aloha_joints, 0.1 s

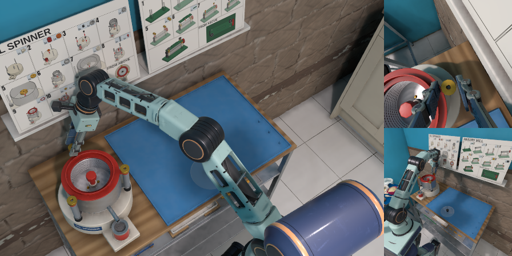R joints 3 47 13 52 10 69 -61, 715 123 237, 17 33 -93, 89 -45 0, 36. Torso joints 303. Base. Camera -3 526 1445, 32 -48 -82, -78 -62 6
[0.051, 0.827, 0.219, 0.911, 0.169, 1.212, -1.061, 0.26, 0.303, 0.000, 0.000, 0.000]

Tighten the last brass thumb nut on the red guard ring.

[0.064, 0.890, 0.254, 0.801, 0.156, 1.311, -1.194, 0.00, 0.303, 0.000, 0.000, 0.000]
